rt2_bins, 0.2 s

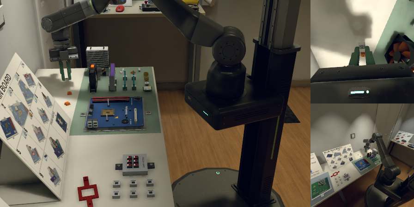R 593 -365 51, 1 21 -98, -100 6 0, 14. Base. Camera 829 1122 705, -35 -81 -47, -92 39 0

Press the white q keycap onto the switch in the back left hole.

0 124 161 149 126 129 146 228 128 128 128
